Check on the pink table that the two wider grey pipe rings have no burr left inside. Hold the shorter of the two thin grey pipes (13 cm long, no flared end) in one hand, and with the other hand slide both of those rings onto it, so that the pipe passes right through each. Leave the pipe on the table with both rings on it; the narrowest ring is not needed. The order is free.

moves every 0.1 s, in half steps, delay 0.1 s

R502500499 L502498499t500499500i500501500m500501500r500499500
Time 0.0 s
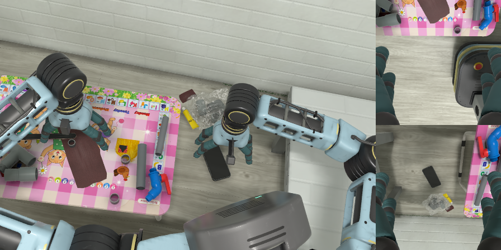C560 R545746381500600500400500509112t519434631i519566631m481566631r481434631e616701355 L457721374500600500600500491112t519566631i519434631m481434631r481566631e410687319

L504502502t500488500i500512500m500512500r500488500
L509508505
L518522516t500489500i500511500m500511500r500489500
L530534527t500489500i500511500m500511500r500489500e511488530
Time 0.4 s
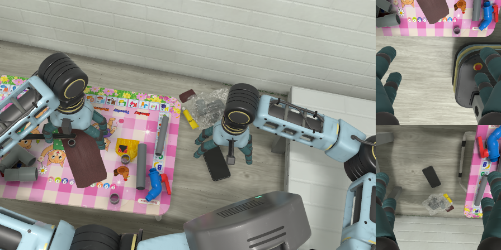C560 R545746380500600500400500509112t519434631i519566631m481566631r481434631e616701355 L459722375500600500600500491093t519554631i519445631m481445631r481555631e410686320

L542548538500502500500t500489500i500511500m500511500r500489500e517484543
L551560546t500489500i500511500m500511500r500489500e526478554
L558566551t500489500i500511500m500511500r500490500e531482563
L560570554503502500500t500489500i500511500m500511500r500489500
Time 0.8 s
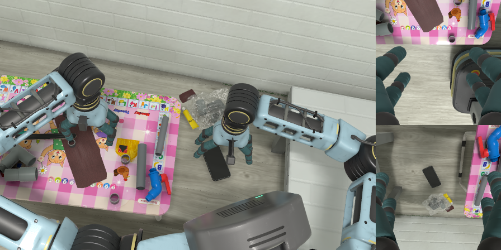C560 R545746381500600500400500509112t519434631i519566631m481566631r481434631e616701355 L465731382499600499599500490070t519542631i519456631m481456631r481544632e413684326

L562570553t500489500i500511500m500511500r500489500
L562570553503502497500t500490500i500511500m500511500r500489500
L560570554503502497500t500495500i500510500m500510500r500490500
L560570554t500496500i500505500m500505500r500495500
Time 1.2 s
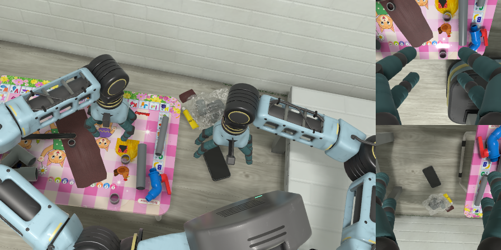C560 R545746381500600500400500509112t519434631i519566631m481566631r481434631e616701355 L476743392499600499599501489045t519529632i519468632m481468632r481532632e420681338

L561570556t500495499i500506499m500506499r500494499
L561570556503502500500t500488497i500516496m500516496r500484496
L560570554t500500499i500501500m500501500r500498500e571514564
L560570554503504497500e572520559
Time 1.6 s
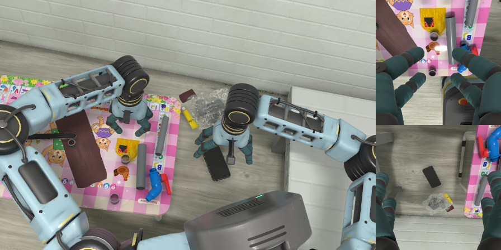C560 R545746381500600500400500509112t519434631i519566631m481566631r481434631e616701355 L488758403499600499599501488025t519521630i519480630m481480630r481520630e434682354

L559570555t500506501
L559570555
L560570554503502500500r500502500
L560570554
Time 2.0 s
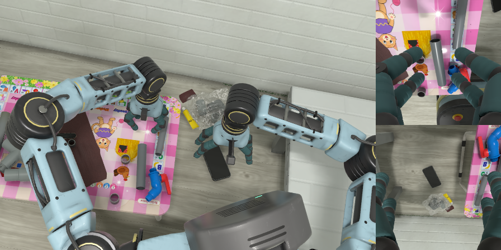C560 R545746381500600500400500509112t519434631i519566631m481566631r481434631e616701355 L498771413500600499599500486037t519527631i519474631m481474631r481526631e447688363

L558564551
L551558546
L541546537503502497500
L527532527
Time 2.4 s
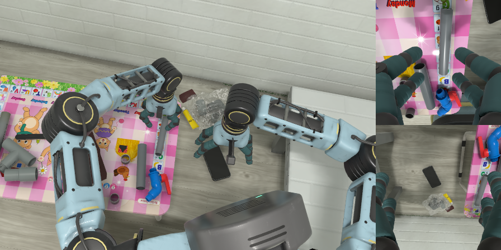C560 R545746381500600500400500509112t519434631i519566631m481566631r481434631e616701355 L506781421499600499599500485037t519527631i519473631m481473631r481527631e458695368

L517518517
L508508506503500500500
hold
hold
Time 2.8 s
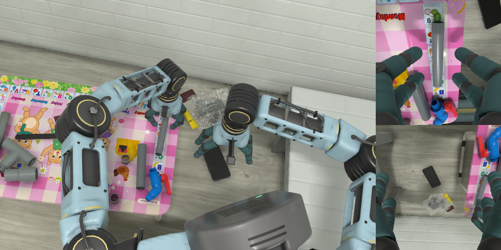C560 R545746381500600500400500509112t519434631i519566631m481566631r481434631e616701355 L509784423500600500599500485037t519527631i519473631m481473631r481527631e464699369

L500498500
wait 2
L499504498
L499514498
L500528497
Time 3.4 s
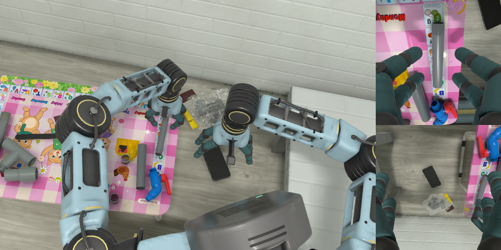C560 R545746381500600500400500509112t519434631i519566631m481566631r481434631e616701355 L509785424500600500599500485037t519527631i519473631m481473631r481527631e464700369

L500542497500502500500e518522503
L500550497
L502552499
L500548500
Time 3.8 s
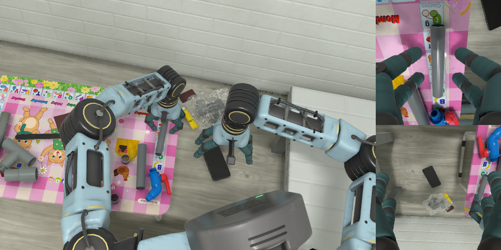C560 R545746381500600500400500509112t519434631i519566631m481566631r481434631e616701355 L509792423500600500599500484037t519527631i519473631m481473631r481527631e466703370

L500538500
L499524498
L500512497
L500504500
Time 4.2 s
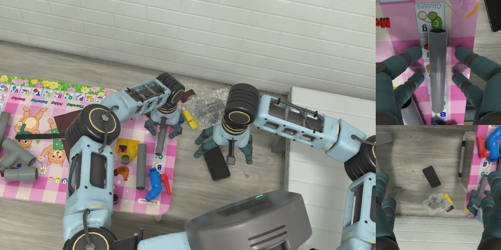C560 R545746381500600500400500509112t519434631i519566631m481566631r481434631e616701355 L509799423500600500599500484037t519527631i519473631m481473631r481527631e468708369

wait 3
L500498497
Rt500501500i500499500m500499500r500501500 Li500502500m500502500r500498500
R497500500500502500500t500512500i500488500m500488500r500512500 Lt500489501i500513500m500513500r500488500
R491502502498506501500 Lr500488500
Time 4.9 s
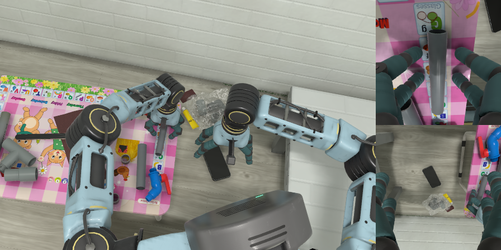C560 R545746381500600500400500510109t519437632i519563632m481563632r481437632e616701355 L509799423500600500599500484032t519525631i519476632m481476632r481524631e468708369

R481510505494514502500t500511500i500489500m500489500r500511500 Lt500488500i500508500m500508500r500489500
R469516507491522502500t500511499i500490499m500490499r500510499 Li500505500m500505500
R459524510488530505500t500511500i500490500m500489500r500511500 Lt500495497i500510496m500510496r500492496
R451528512487536506500t500511500i500489500m500489500r500511500 Lt500488494i500522490m500522490r500481491
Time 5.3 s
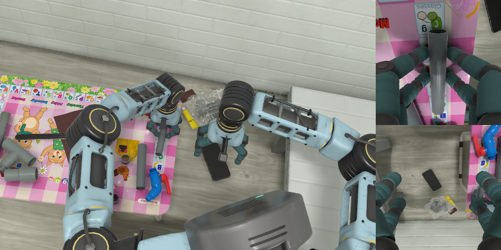C560 R540748382499600495402500521080t519453631i519549631m481549631r481451631e611703357 L509799423500600500599500484017t519516632i519483632m481483632r481516632e468708369

R447530515485540507500t500512500i500489500m500489500r500511500 Lt500483491i500530484m500529484r500473485
R445530515485542507500t500512500i500489500m500489500r500511500 Lt500482492i500530484m500530484r500472485
R445532515485542507500t500512500i500489500m500489500r500511500 L500494500t500481492i500531483m500530483r500471484
R445532515486542509500t500505500i500488500m500488500r500512500 L500488500t500481491i500531482m500531482
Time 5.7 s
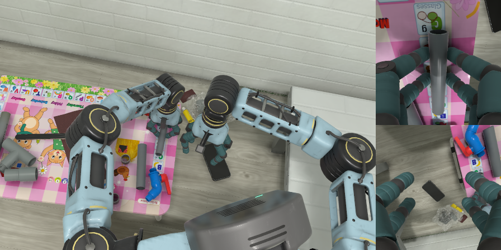C560 R532753384494599487409500542056t519466631i519538631m481538631r481462631e605706358 L509799423500600500599500484014t519515630i519485631m481485631r481515631e468708369

R446532516488542510500t500505500i500495500m500495500r500505500 L499476498r500470483
R446530516489542512500t500503500i500495500m500495500r500505500 L499462498
R446532516489542512500t500504499i500495499m500495499r500505499 L492448496497496500500
R447532515487542513500t500511497i500483496m500483496r500517496 L481438492493492498500
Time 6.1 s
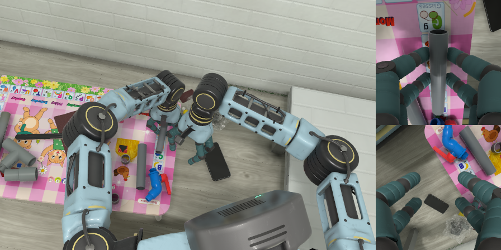C560 R522759387484597481423500564042t519472631i519530632m481530632r481470632e597710358 L509795423500600500599500484014t519515630i519485631m481485631r481515631e467706369

R446532513489542515500t500505499i500493498m500493498r500507498 L461436488487486497500
R446530513491542515500t500498501i500502501m500502501r500498501 L443438482482478497500e452468493
R445530515493542516500i500507502m500507502r500493502 L426442476475472495500e449472488
R446532513493542516500e481520495 L415442472471468493500
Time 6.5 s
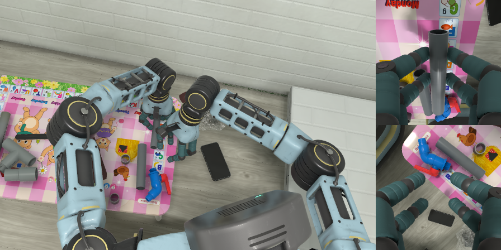C560 R510766390470593480445500583034t519475631i519525631m481524631r481476631e590716357 L500783420503600491600497496014t519515630i519485631m481485631r481515631e457698368

R446532513493542516500e482520494 L409444471470468491500
R447530515496542517500e485524491 L406444471470466491500
R447530515496542517500 L406444471471466490500
R446530513497542518500 L406444471470466489500
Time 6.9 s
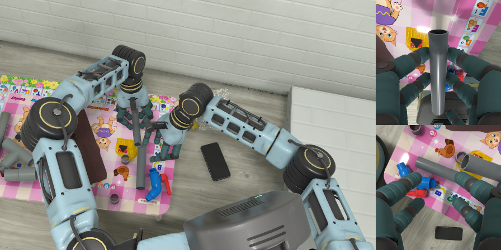C560 R500771392457589485467500595037t519473631i519527631m481527631r481473631e586720356 L484773415512596475598492518014t519515630i519485631m481485631r481515631e445695363

R446532513497542518500 L406446468471466487500
R446532513498542520500 L406446468472466485500
R446530513501542520500 L405446470473466483500
R446530513502542519500 L405446470473466483500
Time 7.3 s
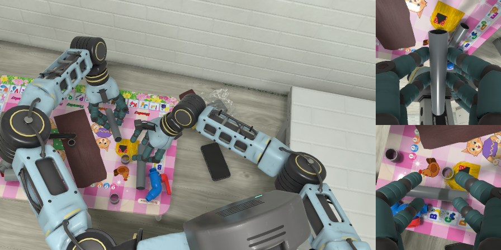C560 R490777395445584496493500600038t519473631i519527631m481527631r481473631e583725354 L468763409528589464591488539014t519515630i519485631m481485631r481515631e435695357

R448528512502540519500 L411448470476468483500
R451526509503536516500 L420452472479472484500
R462520508501530514500 L435462478481478487500
R473514504502522512500 L453472484487484490500
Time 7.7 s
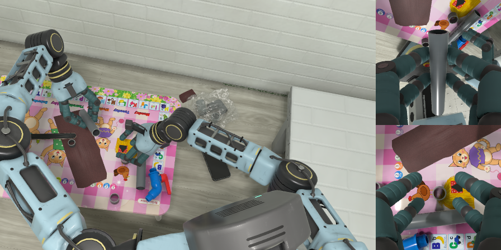C560 R482782397439579508513500599038t519473631i519527631m481527631r481473631e580729352 L455755405542582460582485555014t519515630i519485631m481485631r481515631e429695352

R485508504 L473482489492490494500
R493504501503506503500
hold
L500498497498500501500
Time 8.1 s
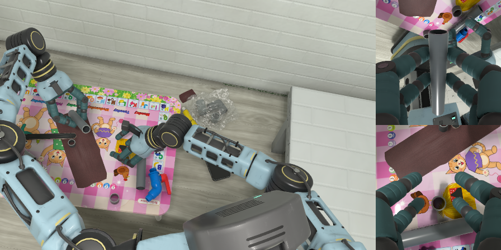C560 R479783398437576513521500598038t519473631i519527631m481527631r481473631e578731350 L450753403548578459578485561014t519515630i519485631m481485631r481515631e427696350

R502498499500500500500
Lt500482492i500531482
R502500499
R502506499
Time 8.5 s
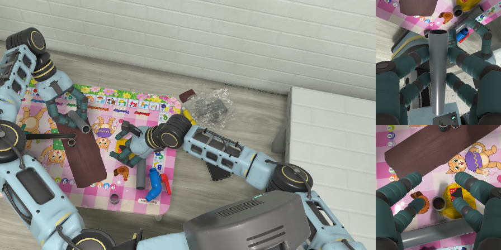C560 R479784398437576513521500598038t519473631i519527631m481527631r481473631e578731350 L450753403547578458578485561014t519515630i519485631m481485631r481515631e427696351

R502516499
R502528499
R502538499
R502544499e484510490
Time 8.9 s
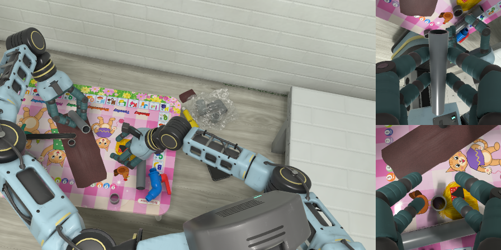C560 R479787398437576513520500598038t519473631i519527631m481527631r481473631e578732349 L450753403547578458578485561014t519515630i519485631m481485631r481515631e427696351

R503542500
R502534499
R502524499
R502514499
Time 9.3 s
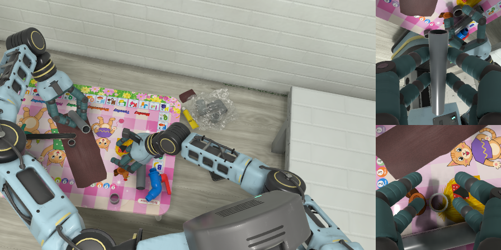C560 R479795398437576513520500598038t519473631i519527631m481527631r481473631e575734347 L450753403547578458578485561014t519515630i519485631m481485631r481515631e427696351

R500506500
hold
hold
hold
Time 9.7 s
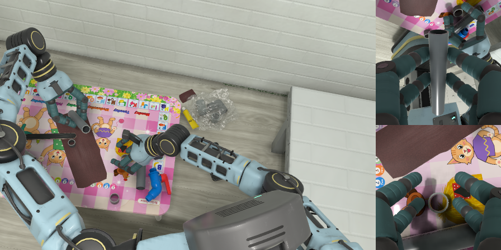C560 R479796398437576513521500598038t519473631i519527631m481527631r481473631e574734347 L450753403547578458578485561014t519515630i519485631m481485631r481515631e427696351

hold
hold
hold
R503496497
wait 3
Rt500502500i500498500m500498500r500502500
Rt500505500i500495500m500494500r500505500
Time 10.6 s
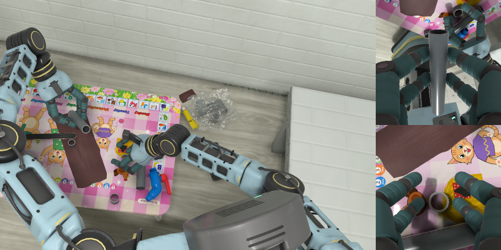C560 R480796398437576513520500598037t519474631i519527631m481526631r481474631e575734347 L450753403547578458578485561014t519515630i519485631m481485631r481515631e427696351

Rt500505500i500495500r500506500
Rt500505500i500494500m500494500r500506500
Rt500502499i500496499m500496499r500504499
Rt500506498i500491497m500491497r500509497
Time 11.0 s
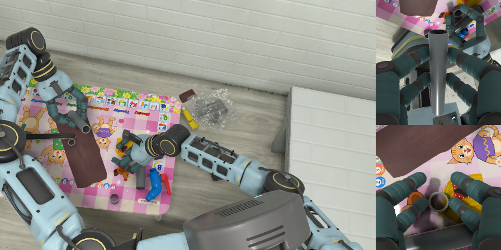C560 R480796398437576513521500598025t519479631i519521631m481520631r481479631e575734347 L450753403547578458578485561014t519515630i519485631m481485631r481515631e427696351

Rt500503499i500496499m500496499r500504499
Rt500505499i500492498m500491497r500509497
Rt500507498i500490496m500486495r500514495
Ri500490496m500485495r500515495
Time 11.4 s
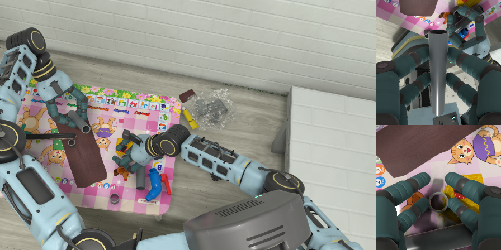C560 R480796398437576513521500598011t519485629i519512629m481519631r481481631e575734347 L450753403547578458578485561014t519515630i519485631m481485631r481515631e427696351

Rt500496502i500507503m500500501r500500501
R499494498t500493503i500510504
R499490498
R500478497
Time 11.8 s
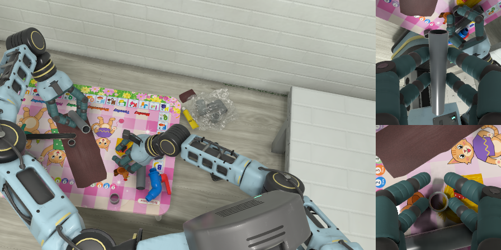C560 R479795398437576513521500598019t519482631i519517631m481520632r481479632e575734347 L450753403547578458578485561014t519515630i519485631m481485631r481515631e427696351

R502464499r500502500
R499446496504500502500 Lt500483493
R495430491509500505500m500498499r500503499
R490418485516500510500
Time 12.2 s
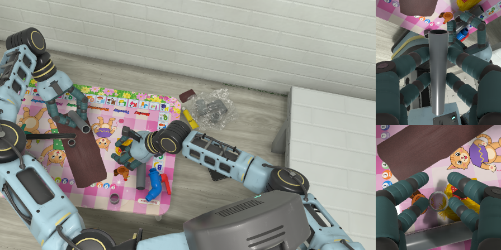C560 R479789397436576514521499598021t519481631i519519631m481520632r481480632e577733349 L450753403547578458578485561014t519515630i519485631m481485631r481515631e427696351

R484414477524500514500m500497499e544484516
R481410471531498519500e543486514
R478410467535498520500
R475410464536498522500r500503499
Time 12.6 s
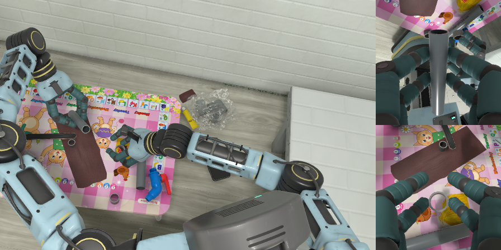C560 R476773394430567525521486597021t519481631i519519631m481520631r481480631e585730352 L450753403547578458578485561014t519515630i519485631m481485631r481515631e427696351

R474410462538498523500m500496499
R475408464538498523500
R476408465538498523500
R475408466538498523500
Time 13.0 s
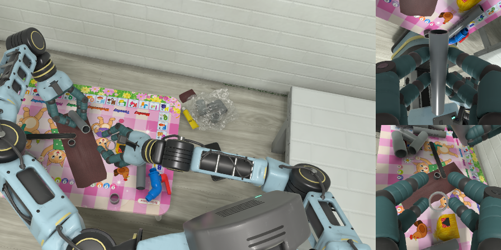C560 R471755387421547539524465591021t519481631i519519631m481520631r481480631e590733350 L450753403547578458578485561014t519515630i519485631m481485631r481515631e427696351

R475408466539498525500m500496499e493528482
R473412468538500523500e486526483
R475416469538500523500m500495498r500504498e482526481
R474432478534500519500
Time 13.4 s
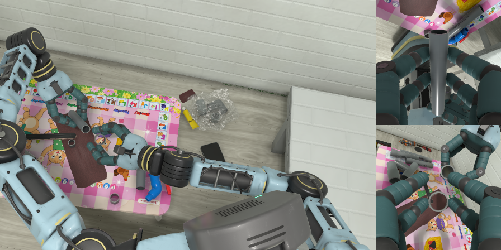C560 R466738381415526547529449581021t519481631i519519631m481520631r481480631e588737348 L450753403547578458578485561014t519515630i519485631m481485631r481515631e427696351

R477450488528500515500
R480474501519500510500
R484492508
R489504512r500505499
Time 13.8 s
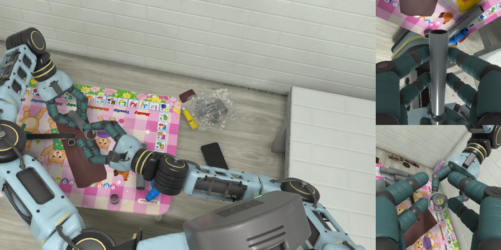C560 R462732381414513549533441574021t519481631i519519631m481519631r481480631e584740345 L450753403547578458578485561014t519515630i519485631m481485631r481515631e427696351

R494506508501500502500
R498504504
Rm500495499
hold
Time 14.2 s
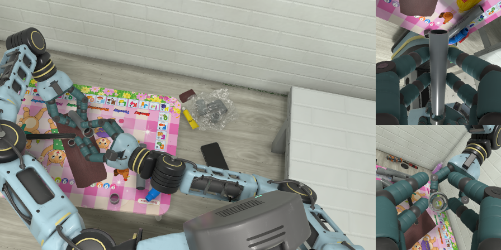C560 R461733382414512549533441574021t519481631i519519631m481519631r481480631e583740345 L450753403547578458578485561014t519515630i519485631m481485631r481515631e427696351

Rr500506499
hold
Rm500495499
R500500500r500506499
R500502503
R500504503
R500504503
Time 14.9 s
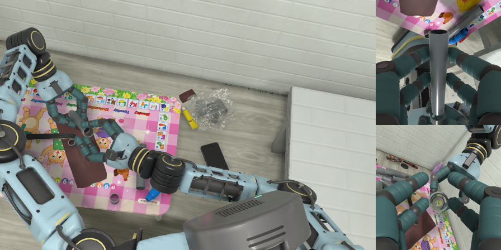C560 R461733382414513549533441574021t519481631i519519631m481520631r481481631e583741345 L450753403547578458578485561014t519515630i519485631m481485631r481515631e427696351

R498504504m500494499
R497504505
R495506507
R495506507
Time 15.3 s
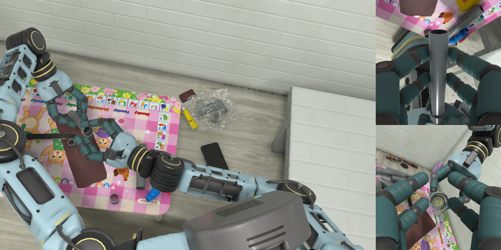C560 R461734383414513549533441574021t519481631i519519631m481520632r481481631e583741345 L450753403547578458578485561014t519515630i519485631m481485631r481515631e427696351

R498504504
Rm500494498r500506498
hold
hold
